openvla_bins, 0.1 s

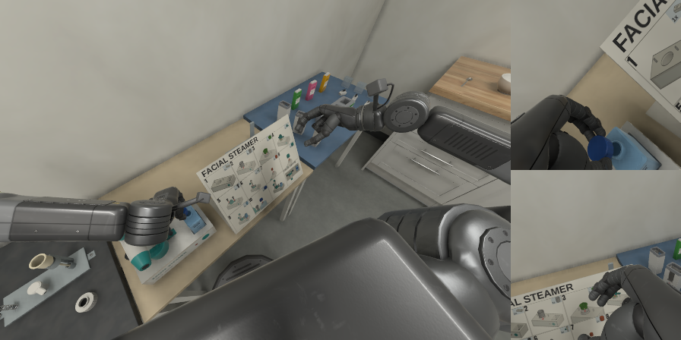R 142 -102 493, -69 54 48, -22 -79 56, 44, tips 15 17 125, 24 76 126, 7 76 125, -10 40 66, -21 39 59. L -230 126 531, -1 58 81, 44 73 -52, 25, tips 15 -25 124, 23 -64 125, 6 -66 126, -10 -43 56, -22 -42 51. Base. Head -23 54. Camera 687, 0 -58 -81

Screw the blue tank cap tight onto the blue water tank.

128 128 128 128 128 128 118 128 128 128 128 128 128 128 128 128 128 128 128 128 128 128 128 128 129 128 128 128 27 128 128 128 128 128 128 128 128 128 128 128 128 128 128 128 128 128 128 128 128
